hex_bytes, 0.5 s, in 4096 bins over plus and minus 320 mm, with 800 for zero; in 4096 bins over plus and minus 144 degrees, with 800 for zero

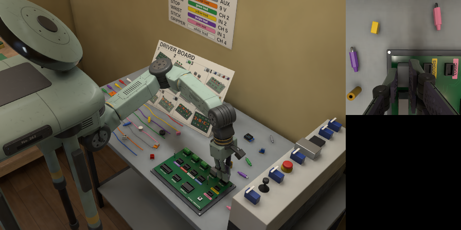R 182 927 797, 12 98 -13, -75 0 -66, 14. Base. Camera 995, 0 63 77, 100 0 0

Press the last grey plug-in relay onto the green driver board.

7DD80283A7FA7EB804F31800800800
